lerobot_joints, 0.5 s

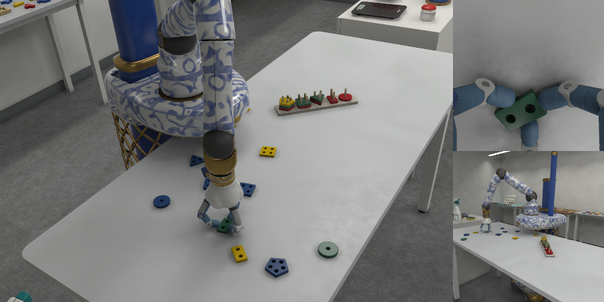R joints 15 50 -13 111 27 22 -97, 440 -185 -1, 0 0 -100, 66 75 0, 27, tips 0 -23 132, 17 9 130, -18 12 130. Torso joints 537. Base. Camera 1133 -716 833, -64 51 -57, 66 75 -7
{"j1.pos": 15.2, "j2.pos": 49.8, "j3.pos": -12.9, "j4.pos": 111.0, "j5.pos": 26.8, "j6.pos": 22.2, "j7.pos": -97.2, "grip.pos": 19, "thumb_x.pos": 0.0, "thumb_y.pos": -22.9, "thumb_z.pos": 131.9, "index_x.pos": 17.2, "index_y.pos": 9.2, "index_z.pos": 129.8, "middle_x.pos": -18.1, "middle_y.pos": 11.8, "middle_z.pos": 130.4, "t1.pos": 537.2, "forward.pos": 0.0, "left.pos": 0.0, "turn_left.pos": 0.0}

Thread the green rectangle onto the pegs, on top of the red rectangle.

{"j1.pos": 9.3, "j2.pos": 40.2, "j3.pos": -16.3, "j4.pos": 117.2, "j5.pos": 24.7, "j6.pos": 25.8, "j7.pos": -94.1, "grip.pos": 9, "thumb_x.pos": 0.0, "thumb_y.pos": -17.5, "thumb_z.pos": 129.3, "index_x.pos": 13.9, "index_y.pos": 8.0, "index_z.pos": 128.5, "middle_x.pos": -14.3, "middle_y.pos": 6.4, "middle_z.pos": 128.7, "t1.pos": 536.9, "forward.pos": -0.1, "left.pos": 0.0, "turn_left.pos": 0.0}
